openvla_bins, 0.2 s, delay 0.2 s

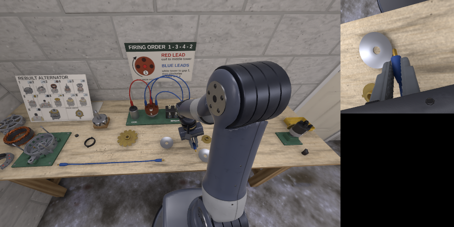R 124 163 655, 26 83 50, -96 27 5, 14. Base. Head -2 46. Camera 663, 0 -69 -72

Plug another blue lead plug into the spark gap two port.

124 87 111 174 103 142 1 128 128 128 128 128
